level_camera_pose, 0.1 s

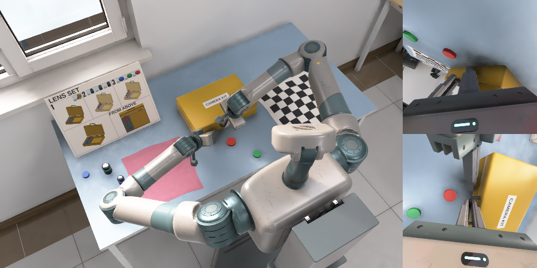R 74 1364 920, -13 96 26, -45 -29 84, 10. L 25 1402 905, 51 58 64, -84 48 24, 0. Base. Camera 1432, -2 84 54, 100 3 0
R519841480487596526455471584010 L506851476551558564416548524000 B500500500

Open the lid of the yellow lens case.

R519839479487596524455473585000 L505851478549557565415547523000
